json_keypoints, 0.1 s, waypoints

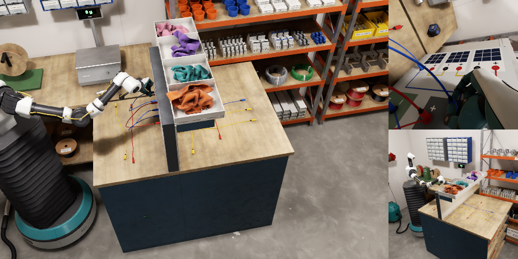R 588 -595 263, 44 -41 -80, 68 73 0, 2, tips 18 34 107, 19 57 108, 7 45 62, -10 44 56, -22 43 50. Base. Camera -598 -1727 1691, 55 39 -73, 55 -83 -3
{"arm": {"points": [535.0, -545.8, 358.9, 580.3, -603.3, 263.1, 595.5, -587.1, 263.1], "thumb": [18.4, 33.7, 106.8], "index": [18.6, 56.9, 108.2], "middle": [6.6, 44.9, 61.6], "ring": [-9.9, 43.9, 55.5], "little": [-21.8, 42.6, 50.3]}, "base": [0.0, 0.0, 0.000]}

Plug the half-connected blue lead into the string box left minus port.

{"arm": {"points": [538.0, -548.9, 359.6, 583.4, -605.1, 263.3, 597.1, -590.5, 263.3], "thumb": [20.0, 52.2, 95.8], "index": [22.0, 40.9, 97.1], "middle": [6.6, 44.9, 61.7], "ring": [-10.0, 43.8, 54.3], "little": [-21.5, 41.4, 50.6]}, "base": [0.5, -0.6, 0.000]}
